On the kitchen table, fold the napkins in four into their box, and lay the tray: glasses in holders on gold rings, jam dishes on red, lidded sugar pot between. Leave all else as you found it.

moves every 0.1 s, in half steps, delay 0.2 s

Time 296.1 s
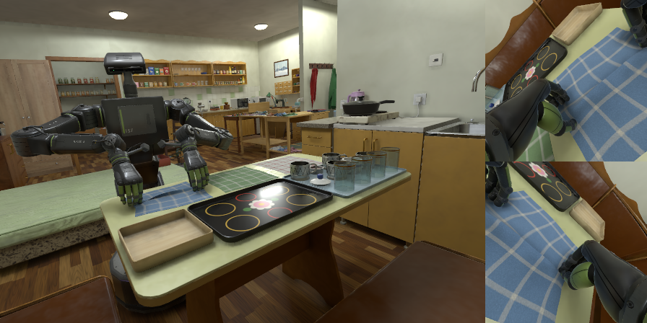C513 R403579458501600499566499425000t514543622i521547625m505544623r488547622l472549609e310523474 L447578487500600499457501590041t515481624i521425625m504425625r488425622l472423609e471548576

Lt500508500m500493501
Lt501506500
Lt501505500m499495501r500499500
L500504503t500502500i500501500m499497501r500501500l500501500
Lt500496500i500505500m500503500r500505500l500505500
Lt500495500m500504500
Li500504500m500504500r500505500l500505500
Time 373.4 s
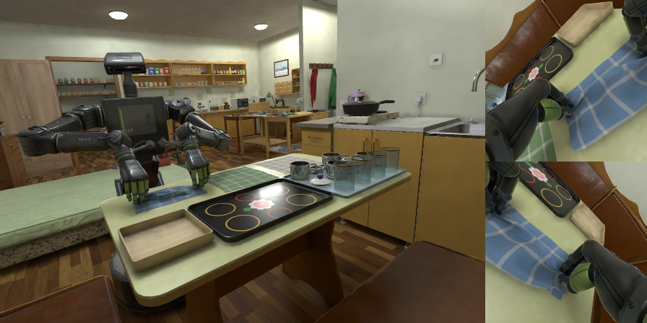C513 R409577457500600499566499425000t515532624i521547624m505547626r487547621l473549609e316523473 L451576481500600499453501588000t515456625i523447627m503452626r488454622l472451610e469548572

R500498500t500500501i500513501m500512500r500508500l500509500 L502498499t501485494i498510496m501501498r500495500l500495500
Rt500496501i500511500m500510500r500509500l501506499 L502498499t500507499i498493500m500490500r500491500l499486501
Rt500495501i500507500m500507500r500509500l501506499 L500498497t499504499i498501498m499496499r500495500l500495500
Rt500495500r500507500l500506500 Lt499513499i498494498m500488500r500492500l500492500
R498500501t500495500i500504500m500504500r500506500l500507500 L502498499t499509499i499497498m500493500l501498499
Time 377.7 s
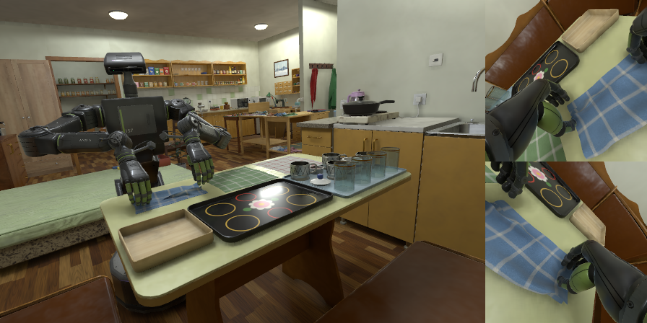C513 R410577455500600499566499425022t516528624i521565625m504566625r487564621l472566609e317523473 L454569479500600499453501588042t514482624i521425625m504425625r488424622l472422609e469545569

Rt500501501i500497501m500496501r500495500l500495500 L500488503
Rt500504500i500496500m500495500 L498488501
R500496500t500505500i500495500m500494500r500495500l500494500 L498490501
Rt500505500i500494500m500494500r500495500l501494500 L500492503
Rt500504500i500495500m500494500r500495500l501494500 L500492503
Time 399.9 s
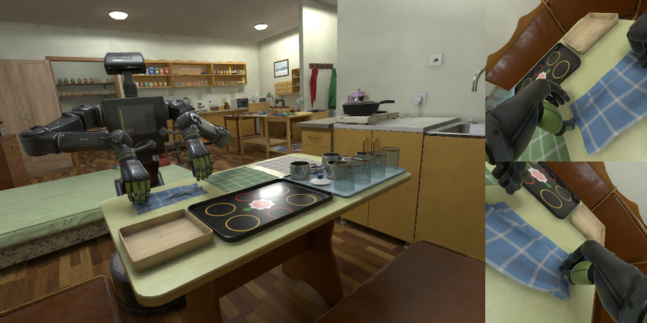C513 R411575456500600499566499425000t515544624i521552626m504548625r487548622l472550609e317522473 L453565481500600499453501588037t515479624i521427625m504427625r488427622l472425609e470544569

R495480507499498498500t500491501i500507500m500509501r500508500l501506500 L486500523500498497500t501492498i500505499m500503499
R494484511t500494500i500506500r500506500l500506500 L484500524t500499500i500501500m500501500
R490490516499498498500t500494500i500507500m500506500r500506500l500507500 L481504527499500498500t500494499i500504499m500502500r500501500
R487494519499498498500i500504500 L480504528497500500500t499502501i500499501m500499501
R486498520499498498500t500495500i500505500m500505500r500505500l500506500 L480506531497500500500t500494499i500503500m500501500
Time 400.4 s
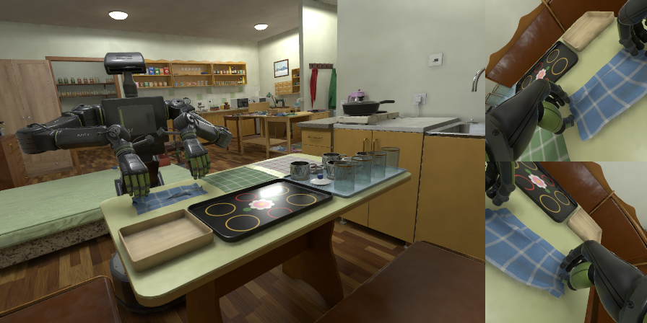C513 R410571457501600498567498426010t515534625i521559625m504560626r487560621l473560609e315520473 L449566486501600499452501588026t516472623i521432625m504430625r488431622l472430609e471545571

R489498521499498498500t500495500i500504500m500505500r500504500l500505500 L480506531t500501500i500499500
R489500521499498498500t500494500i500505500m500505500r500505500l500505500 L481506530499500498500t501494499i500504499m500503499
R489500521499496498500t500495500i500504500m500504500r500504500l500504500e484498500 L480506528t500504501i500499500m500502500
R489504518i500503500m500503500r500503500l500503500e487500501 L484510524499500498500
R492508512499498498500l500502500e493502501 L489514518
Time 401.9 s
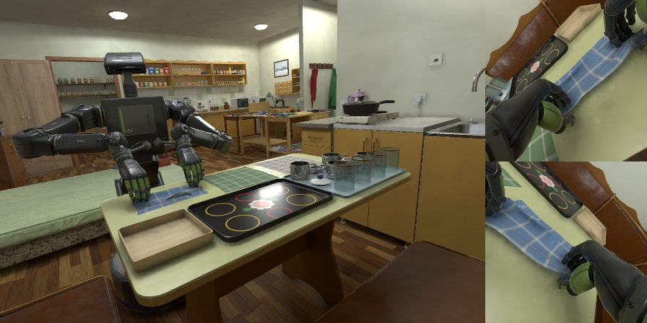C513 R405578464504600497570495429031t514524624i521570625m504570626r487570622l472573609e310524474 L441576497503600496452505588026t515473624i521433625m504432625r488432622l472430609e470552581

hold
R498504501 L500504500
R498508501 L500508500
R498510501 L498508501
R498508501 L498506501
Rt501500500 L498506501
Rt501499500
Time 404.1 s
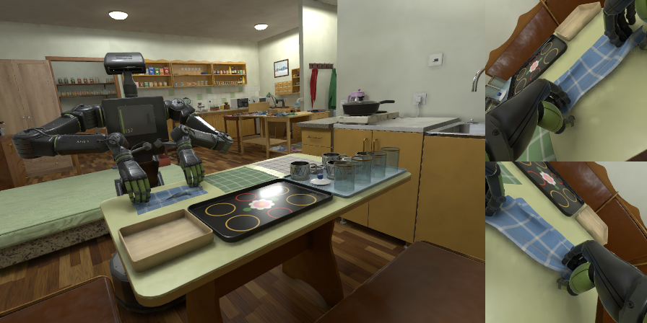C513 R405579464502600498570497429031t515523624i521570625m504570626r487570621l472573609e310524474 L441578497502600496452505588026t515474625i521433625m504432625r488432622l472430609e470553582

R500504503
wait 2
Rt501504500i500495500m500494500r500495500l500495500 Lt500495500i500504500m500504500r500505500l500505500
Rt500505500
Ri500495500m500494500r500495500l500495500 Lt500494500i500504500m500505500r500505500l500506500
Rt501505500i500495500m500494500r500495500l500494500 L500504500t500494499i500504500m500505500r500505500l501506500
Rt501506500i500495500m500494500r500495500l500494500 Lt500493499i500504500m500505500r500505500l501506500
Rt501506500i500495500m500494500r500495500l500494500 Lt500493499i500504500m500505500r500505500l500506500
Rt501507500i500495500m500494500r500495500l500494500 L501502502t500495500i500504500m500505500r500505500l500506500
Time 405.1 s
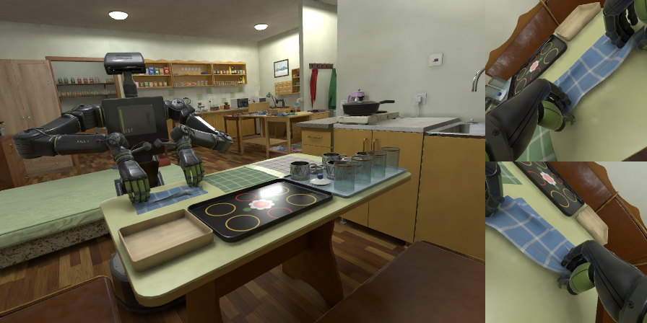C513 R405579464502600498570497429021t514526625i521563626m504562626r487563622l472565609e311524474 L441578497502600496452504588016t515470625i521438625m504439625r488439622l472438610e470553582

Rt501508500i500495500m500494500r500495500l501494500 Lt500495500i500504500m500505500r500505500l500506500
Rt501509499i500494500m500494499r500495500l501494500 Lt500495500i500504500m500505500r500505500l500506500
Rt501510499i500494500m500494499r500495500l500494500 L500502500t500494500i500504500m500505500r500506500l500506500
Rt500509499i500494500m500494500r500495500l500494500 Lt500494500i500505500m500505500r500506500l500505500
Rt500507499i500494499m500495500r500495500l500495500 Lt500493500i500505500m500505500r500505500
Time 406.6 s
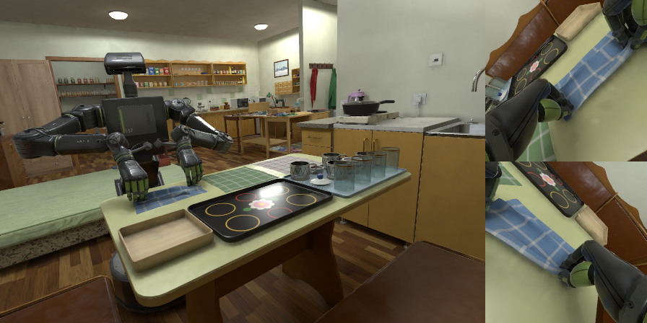C513 R405578464503600498570496429000t516538625i523550626m504548627r487547622l472549610e310524474 L441578497503600496452505588000t515455625i523451625m504453625r488453622l472451610e470553582

L498504504
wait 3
R498502501
R498498501
R498490501
R501482502
R504474502
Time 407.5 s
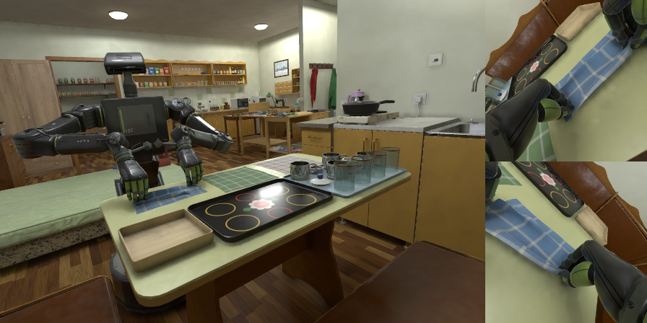C513 R405578464502600498570497429000t516538625i523550626m504547626r487547622l472549610e311524474 L441578497503600496452505588000t515455625i523451625m504453625r488453622l472451610e470553582

R505470503
R505468503
R508468503
R511466504500498500500
R513462502497498500500
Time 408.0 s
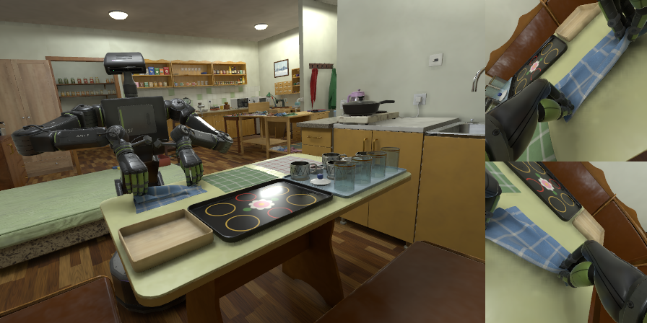C513 R407571464502600498570497429000t516538625i523550626m504547626r487547622l472549610e311522473 L441578497503600496452505588000t515455625i523451625m504453625r488453622l472451610e470553582

R511462504497496500500
R512462505499496498500 Lt502480492
R514462507
R517464507499498498500e513478497
R516464510499496498500
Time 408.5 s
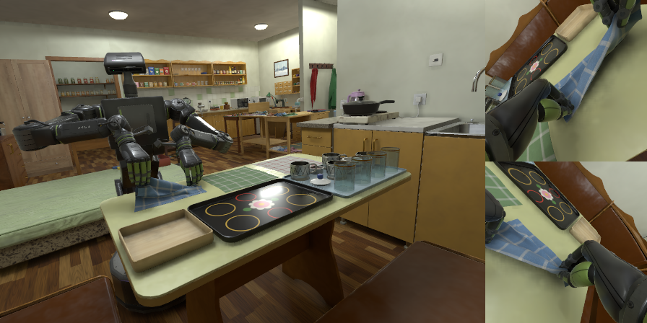C513 R410562465503600497572496431000t516538625i523550626m504547626r487547622l472549610e314518473 L441578497503600496452505588000t515455625i523451625m504453625r488453622l472451610e470553582

R516464510499496498500
R516466510499496498500
R512470508 Lm500505497
R510476505
R507484505
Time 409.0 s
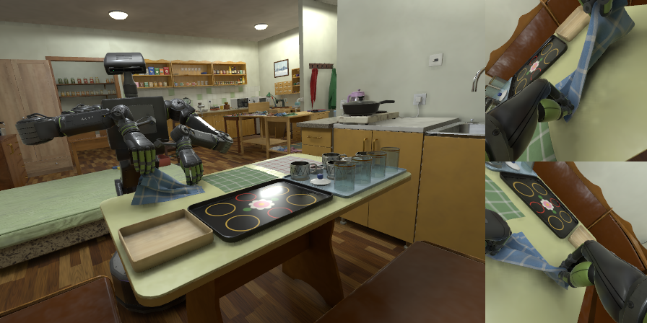C513 R415553467504600496574494433000t516538625i523550626m504547626r487547622l472549610e318513472 L441578497503600496452505588000t515455625i523451625m504453626r488453622l472451610e470553582

R503490503500498500500
hold
hold
hold
L500504503
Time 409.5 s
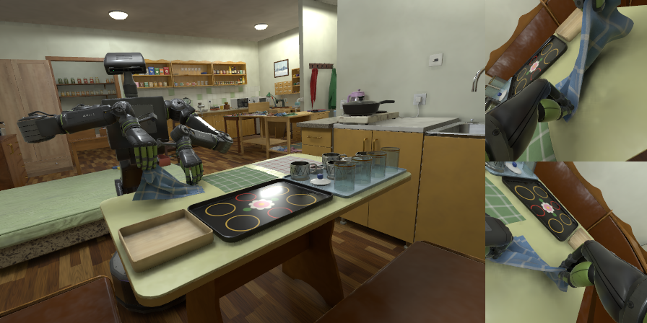C513 R416551468504600496575494434000t516538625i523550626m504547626r487547622l472549610e320511472 L441578497503600496452505588000t514454625i523451625m503453625r488453622l472451610e470553582

hold
R500498500
R505498496500498497500
R513500491
R521500484497496497500
R527502482497494497500
R528504481499492496500
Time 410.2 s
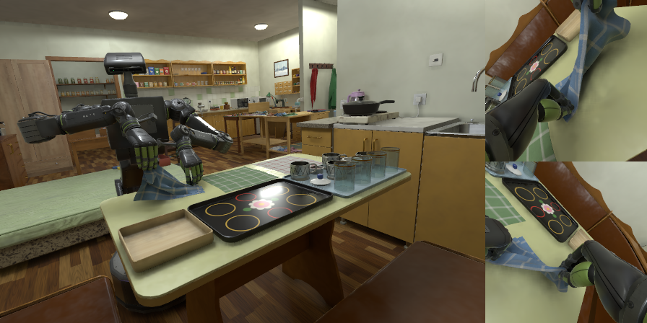C513 R417551467505600495575493434000t516538625i523550626m504547626r487547622l472549610e321512472 L441578497503600496452505588000t514454625i523451625m503453625r488453622l472451610e470553582

R522506483499494496500
R512508487496496495500
R498512491
R483518496497502497500
R476522500497504497500
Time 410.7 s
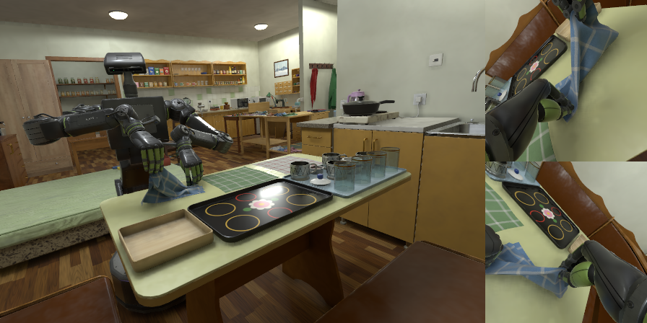C513 R424553462508599494578489439000t516538625i523550626m504547626r487547622l472549610e324514473 L441578497503600496452505588000t514454625i523451625m503453625r488453622l472451610e470553582

R472524501499504496500
R473524503499504496500e472512501
R474524504497504497500e474510501
R477520507497504497500
R474522510497506497500
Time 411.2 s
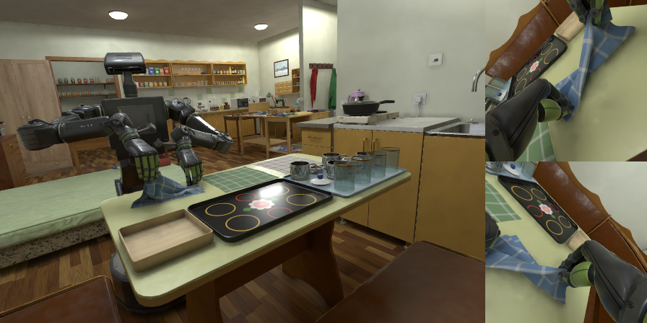C513 R418560461512599491576486436000t516538625i523550626m504547625r487547622l472549610e316518473 L441578497503600496452505588000t514454625i523451625m503453625r488453622l472451610e470553582

R474522510496506495500
R474524512496506495500
R474524512496506498500
R477522513496506498500
R479522513497506497500
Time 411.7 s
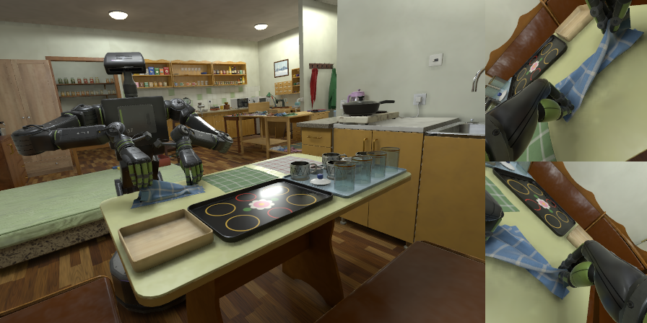C513 R411566463514598487572481433000t516538625i523550626m504547625r487547622l472549610e310523474 L441578497503600496452505588000t514454625i523451625m503453625r488453622l472451610e470553582

R481522514497506497500
R482520516497506497500
R482520516
R483518515499504498500
R483516515497504497500
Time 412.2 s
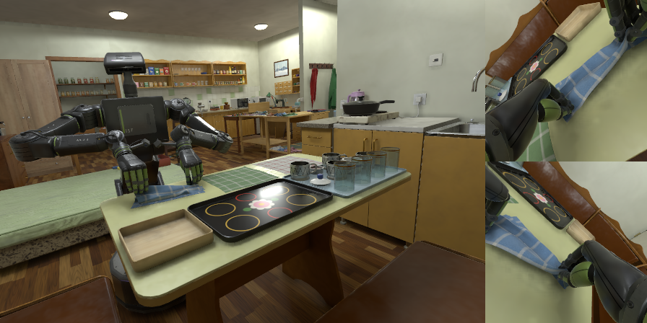C513 R406572467516597484568477430000t516538625i523550626m504547625r487547622l472549610e305528475 L441578497503600496452505588000t514454625i523451625m503453625r488453622l472451610e470553582

R488512513
R492510509497502500500
R495506504
R497502503
hold
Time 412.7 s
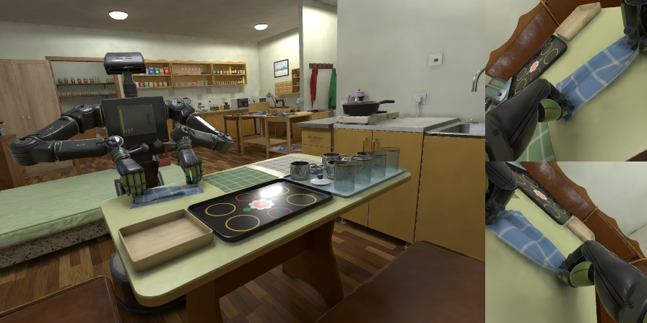C513 R403576469517597482566475429000t516538625i523550626m504547625r487547622l472549610e303531477 L441578497503600496452505588000t514454625i523451625m503453625r488453622l472451610e470553582

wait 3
Rm501495497 L500502503
Rt500515494i498493497m501499498r500503500l500502500 L500500503
Rt499507497i498500499m500504499r500506500l500504500 L500498503
Rt499497499i499509500m500512500r500512500l500509500 L500494503
Rt499498499i499506499m500509500r500508500 L500492503
Rt500491500i499511499m500511500r500509500l500509500 L500492500
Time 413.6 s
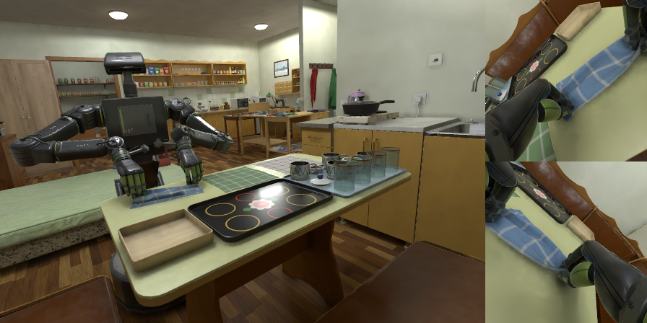C513 R402577469517597482565475429000t516539625i522551626m504549625r487550622l472551610e303531477 L441578497503600496452505588000t514454625i523451625m503453625r488453622l472451610e470553582

R498496501t500493500i500506500m500506500l500506500 L500490500
R498492501501500502500t500494500i500506500m500505500r500506500l500507500e502490496 L500488500t502488495i497507497m501502498r500498500l500498500
R498490501504500502500t500495501i500504501m500504501r500505500l500507500e503484495 L500486500t502497498i497502499m501499499r500496500l500496500
R497486503505500503500t500497500 L501484502500502500500t501509500i498496499m500491501r500492500l500492500
R496480501504500505500t500497500i500503500m500503500r500504500l500504500 L503480500t501505500i500496500m500494500r500494500l500493500
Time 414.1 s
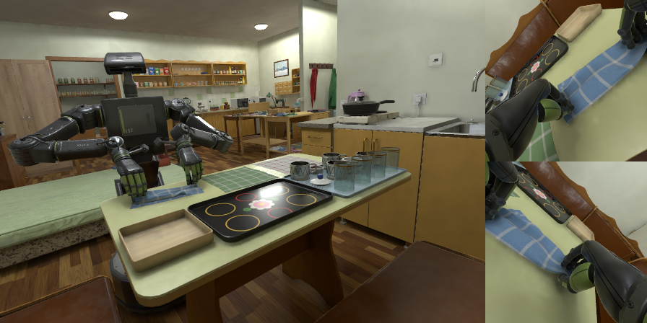C513 R402576469516597482566476428016t515531624i521563625m504563625r487562622l472563610e303530476 L441576497503600496452505588000t514454625i523450625m503453625r488453622l472451610e470552581

R497478500504500505500t500498500m500502500 L504480499t501510500i500491500m500491500r500490500l500492500
R497478500505500506500t500497500i500503500m500503500r500503500l500503500 L504480499498502501500t501504500i500494500r500495500
R497480500505500506500 L504480499t501508500i500491500m500491500r500492500l500493500
R497478500507500505500t500497500i500503500m500503500r500503500l500503500 L504480499500502500500t500505500i500495500m500495501r500496500
R497478500507500505500 L504480499t500507500i500493500m500493500r500493500l500493500
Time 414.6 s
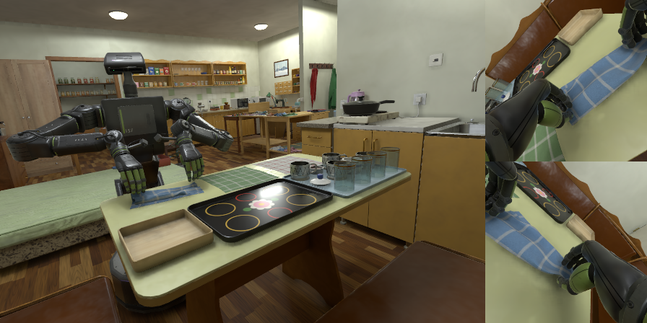C513 R401571469512598487566483427027t515526624i521568625m504568626r487569622l472571610e304525475 L442571497502600496454505588007t515464624i521442625m504442625r488441622l472440610e472550580

R497478500505502506500t500497500i500503500m500503500r500503500l500503500 L504478499500502500500t500505500m500496500
R498480501504500505500 L503480500t500506500i500495500m500495500r500495500l500494500
R498482501504500505500t500498500m500502500 L503482500i500495500m500496500r500496500
R497484500503500503500i500501500 L502486499499502498500i500497500l500497500
R497488500503500503500 L502490499
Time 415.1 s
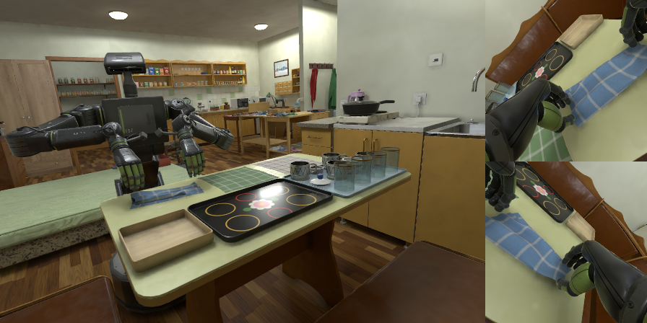C513 R401567469508599492567489426033t515523624i521571625m504571626r487572622l472574610e305522474 L444567496502600496455505589024t515473624i521434625m504434625r488433622l472431610e472548579

hold
hold
hold
R501500502t501499500i500501500m500501500r501501500l500501500 Lt500502500i500499500m500499500r500499500l500499500
R502500499500502500500t501497500i500502500m500503500r501503500l500503500 L500500500501500502500t500504500i500496500m500496500r500496500l500496500
R505500496503504500500i500502500 L500500497501502502500r500497500
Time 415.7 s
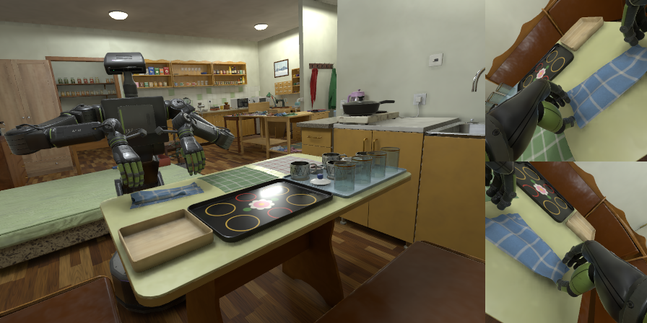C513 R400565469505600494567492426035t514522624i521572625m504572626r487572622l472574610e306521474 L444565496503600495456505589029t515475624i521431625m504431625r488430622l472428610e473547578

R506502495504506502500t500496500i500503500m500503500r500504500l500504500 L500502494501504502500t501505500i500495500m500495500r500495500l500495500
R506502492503506503500 L499502493501504502500
R506502492503506503500t500496500i500504500m500503500r500504500l500503500 L502502493503504500500t500505500i500495500m500495500r500495500l500495500
R508502491504506502500r500502500 L502502493503504500500t500504500
R508502491504506502500t500496500i500504500m500504500r500503500l500503500 L500504494501504502500t500505500i500495500m500495500r500496500l500495499
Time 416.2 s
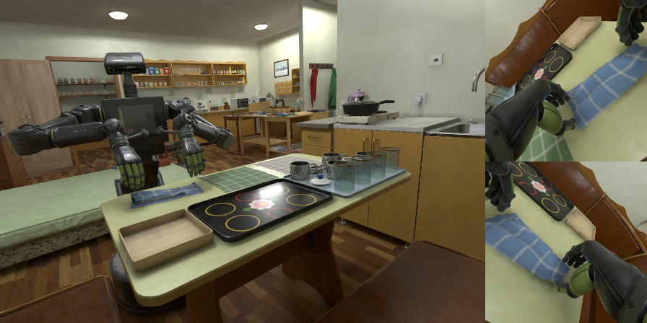C513 R401566468504600496564494424043t515518624i521576625m504576626r488577622l472579610e308521473 L444566494501600497457504590040t515481624i521425625m504425625r487425622l472423610e473547578

R506504492503506503500 L499502493501504502500t500504500r500496500
R506502492503506503500t500496500i500503500m500504500r500504500l501504500 L502502493501504502500t500505500i500495500m500495500r500495500l500495500
R508502493503506503500 L502502493501504502500t500505500r500496500l501498500
R509504492503506503500t500497500i500503500m500503500r500503500l500503500 L500504494501504502500t500505500i500496500m500496500r500496500l500496500
R505506493503506503500i500502500 L500506494t500503500l500498500
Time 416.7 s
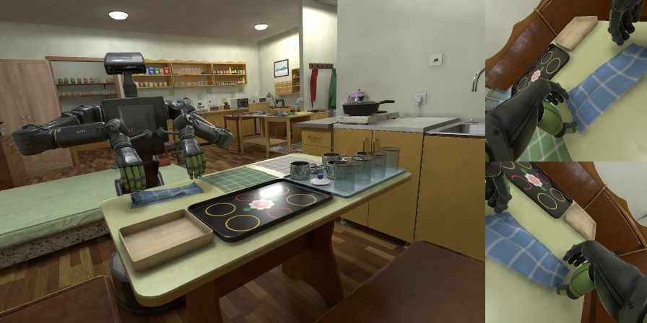C513 R403567465501600499560499420052t515513624i521581625m504581626r488581622l472583610e312521473 L445567492500600499461501592053t515487624i521419625m504419625r487418622l472416609e472547577

R502510496m500501500 L500510497502502499500l500498500
R502516499 L500514500
R500520500e501506502 L498518501
R498520501e501506502 L498520501
R498520501e501506502 L500520503
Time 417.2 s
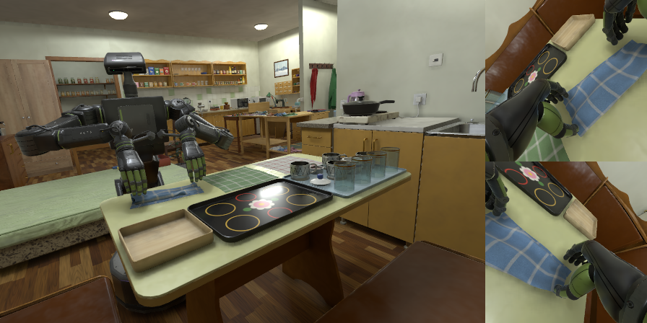C513 R405571463499600501557501418058t515510624i521583625m504583626r488584622l472586610e315523473 L445570491500600500463500593062t515492624i521415625m504415625r487415622l472412609e472548577

R498520501 L500518503
R498518501 L498516501
R498514501 L498512501
R500508503 L498506501
hold
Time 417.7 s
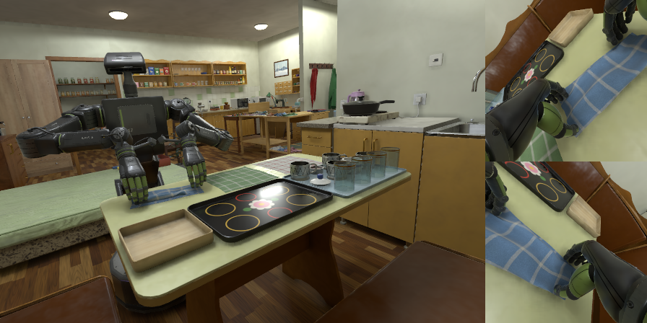C513 R405576463499600501557501418058t515510624i521583625m504583626r488584622l472586610e314524474 L445575491500600500463500593062t515492624i521415625m504415625r487415622l472412609e471550578

R498500501
hold
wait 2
L500498500
R500502500 L500502500
R500506500 L498504501
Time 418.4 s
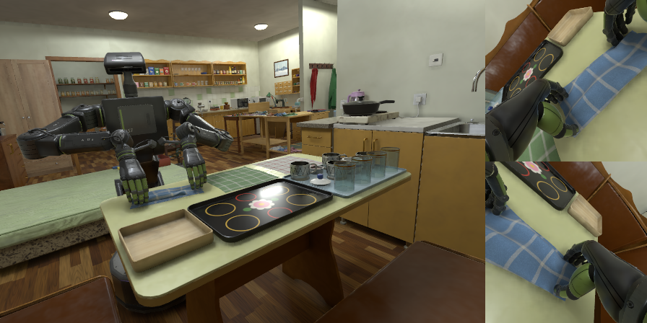C513 R405577463499600501557501418058t515510624i521583625m504583626r488584622l472586610e314525474 L445576491500600500463500593062t515492624i521415625m504415625r487415622l472412609e471550579

R500508503 L498506501
R500506503 L498506501
R498506501 L498506501
R498506501 L500506503
hold
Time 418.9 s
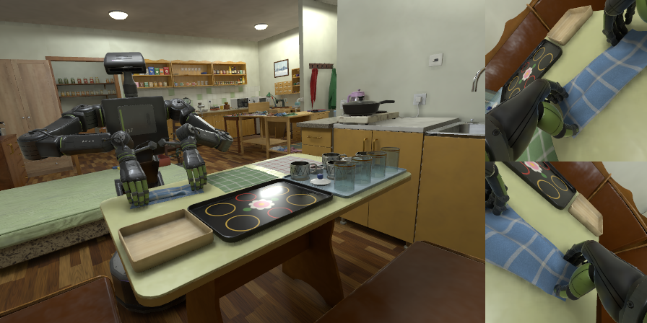C513 R405579463499600501557501418058t515510624i521583625m504583625r488584622l472586610e315526474 L445578491500600500463500593062t515492624i521415625m504415625r487415622l472412609e471551579

L498504501501500502500
R498506501503500500500 Li499500500m501500501
Rt500501500 L500506503
Lm501499501
Ri500501500
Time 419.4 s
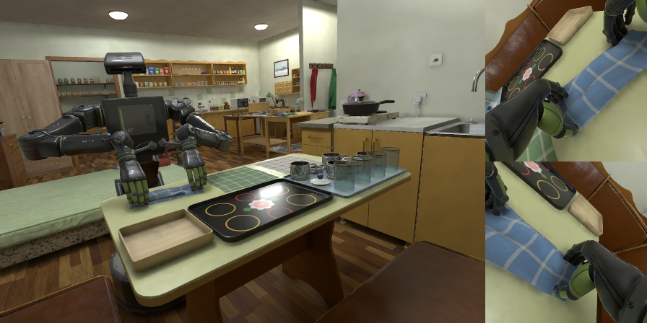C513 R405579463500600501557501418058t515510624i521583625m504583625r488584622l472586610e314526474 L445578491500600499463501593062t515492624i521415625m504415625r487415622l472412609e471551579

Rm501501500 Li500499500
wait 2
L498506501500500500500
Rm500500501 L497504503499500498500
R497506503500500500500
Lm500498501
Li500501500
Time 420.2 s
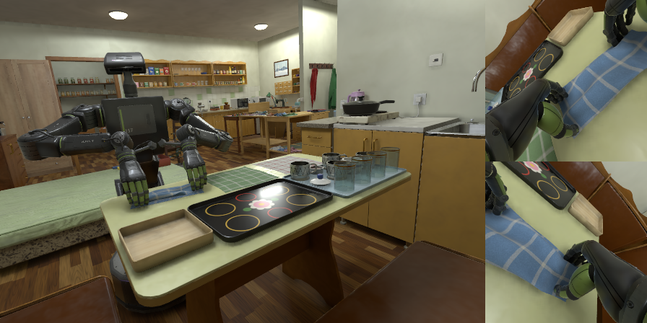C513 R405579463500600501557501418058t515510624i521583625m504583625r488584622l472586610e314526474 L445578491501600498463502593062t515492624i521414625m504415625r487415622l472412609e471551580

hold
Rt501501501 Lt501500500
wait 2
R498506501m499500500
Rt500498500i500502500m499503500r500503500l500502500 Lt501501500i500498500m500497500r500498500l500499500
R497506505m499504500 L500506500t501502500
R495504507t501495500i500505500m500507500r500505500l501503499 Lt501503500i500497500m500495500r500498500l500498500
R495504507t501494499m500507500l501503499 L500504500t501503500
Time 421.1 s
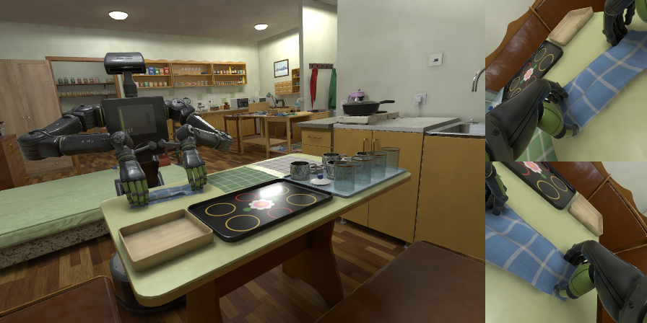C513 R405579463500600501557501418059t515510625i521584625m504584625r488585622l472588610e314526474 L445578491501600498463502593063t515492624i521414625m504414625r487414622l472412609e471551580

R495504507t501491499i500505500m500508500r500505500l500505498 L500504500t501504500i500498500m500495500r500498500l500498499
R494504508t500492499m500507500r500503500 L500504500t501504500m500495501
R494504508t500491499i500505500m500508500r500505500l499505498 L500504500t501506500i500498500m499494501r500497500l500498499
R494504508t500493500m501507501r500503500 L500504500m499495501
R495506507t500492500i500505500m501508500r500505500l499507497 L500504497t500505500i500497500m500493500r500497500l499495498
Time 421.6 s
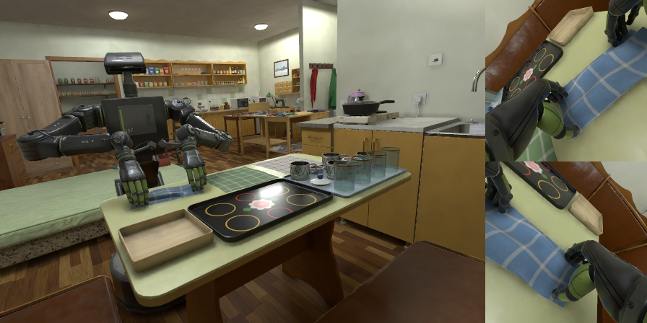C513 R404579464500600501557500418076t515501624i521591625m504593625r488591622l473591609e314527474 L445578490501600498463502593069t515495624i521411625m504411625r487411622l473412609e470551579

R495506507 Lt500501500i500498500m500494500
R495506507t500494499i500505500m500507500r500505500l500507497 L502504499t499500500i500498500m500494500r500498500l499494498
R494506508i500503500 L502504499
R494506508t499495499i500504500m500506500r500505500l500506497 Lt499501500i500498500m500495500r500498500l500495498
R494504508t499497499 L502504499i500498500
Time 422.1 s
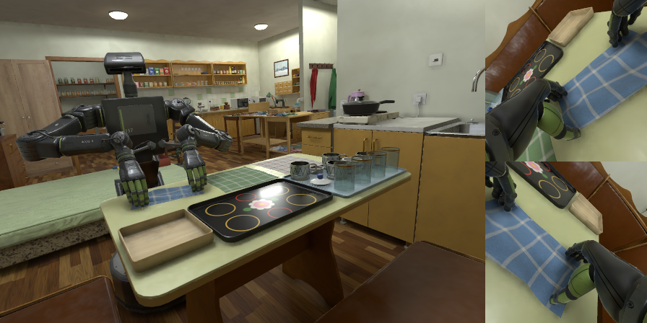C513 R403579466501600500557500418094t516491624i521599625m504602625r488598622l472597606e313527474 L446578489501600498463502593078t515500624i521408625m504406625r487407622l473408608e470551579

R495506507t499496498i500504499m500505500r500505500l500503498 Lt500503500i500497500m500495500r500497500l500497499
R495506507i500503499 L502504499
R495504507t500498499i500503499m500502501 Lt500502500m500496501
R495504504t500501501i500501500m500500501
Rt500503502m500498501 Lm500498501
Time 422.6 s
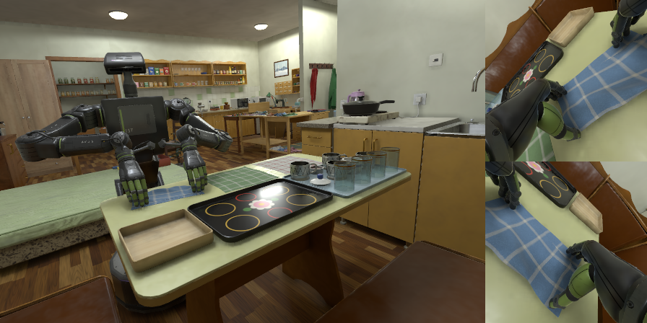C513 R402579467501600500557500418096t515486622i521604624m504609624r487605622l473600605e312527475 L446578489501600498463502593083t515502624i521405625m504402625r487404622l472404606e470551578

R497506503m499496501 Lm500499500
Rt500503501m499495501 L501506502501500502500t500499500i500501500m500498500r500504500l500503501
Ri500497501m500496501r500496500l499501500 Lt500494501i500503501m500501500l500504502
Rt500506502i500495502m500495501r500494500l499500500 L500504503t501489501i500506501m500503500r500504500
Rt500513503i500491502m500492501r500493500l499498501
